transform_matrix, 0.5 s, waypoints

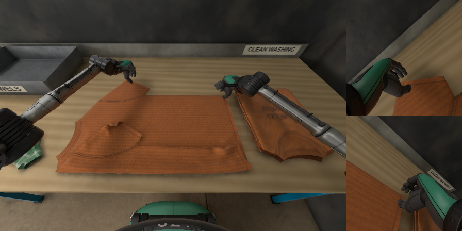R 613 -240 45, 21 0 -98, 98 0 21, 26, tips 15 27 124, 21 68 125, 4 70 125, -13 69 121, -28 71 109. L 732 220 46, 23 -7 -97, -96 16 -24, 28, tips 16 -25 125, 21 -68 125, 4 -68 125, -13 -67 121, -28 -70 109. Base. Head 0 45. Camera 136 0 486, 61 0 -79, 0 -100 0
right matrix: 0.002 0.978 0.211 0.613 1.000 -0.001 -0.005 -0.240 -0.005 0.211 -0.978 0.045; gripper: 0.026; thumb: 0.015 0.027 0.124; index: 0.021 0.068 0.125; middle: 0.004 0.070 0.125; ring: -0.013 0.069 0.121; little: -0.028 0.071 0.109
left matrix: -0.177 -0.956 0.233 0.732 -0.984 0.164 -0.074 0.220 0.033 -0.243 -0.970 0.046; gripper: 0.028; thumb: 0.016 -0.025 0.125; index: 0.021 -0.068 0.125; middle: 0.004 -0.068 0.125; ring: -0.013 -0.067 0.121; little: -0.028 -0.070 0.109
base: 0.000 0.000 0.000
head: 0.001 0.781

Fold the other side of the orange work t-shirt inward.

right matrix: 0.000 0.997 0.078 0.616 1.000 0.001 -0.012 -0.240 -0.012 0.078 -0.997 0.033; gripper: 0.025; index: 0.021 0.067 0.125; middle: 0.004 0.067 0.126; ring: -0.013 0.067 0.121; little: -0.028 0.069 0.109
left matrix: 0.088 -0.992 0.088 0.741 -0.996 -0.089 -0.011 0.247 0.019 -0.087 -0.996 0.035; gripper: 0.024; thumb: 0.015 -0.027 0.124; index: 0.021 -0.067 0.126; middle: 0.004 -0.066 0.125; ring: -0.013 -0.067 0.122
